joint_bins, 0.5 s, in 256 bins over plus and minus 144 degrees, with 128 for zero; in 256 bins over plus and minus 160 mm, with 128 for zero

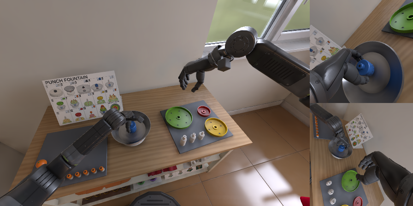R joints 85 48 -68 101 95 -71 -8, 475 -140 1132, 0 0 -100, 50 87 0, 23, tips 15 28 124, 21 65 125, 4 66 125, -12 66 121, -27 68 109. L joints 27 28 -42 103 16 -76 43, 481 141 851, -2 -2 -100, -100 4 2, 62, tips 14 -8 124, 24 -85 125, 7 -85 125, -10 -41 66, -21 -39 59. Torso joints 366. Base. Head 0 46. Camera 74 0 1459, 69 0 -72, 0 -100 0

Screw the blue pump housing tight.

128 128 128 128 128 128 128 60 128 128 128 128 128 128 128 128 128 128 128 128 128 128 128 129 113 130 119 106 104 157 114 129 120 128 128 136 128 128 136 128 128 128 128 128 128 128 127 128 128 128 128 128
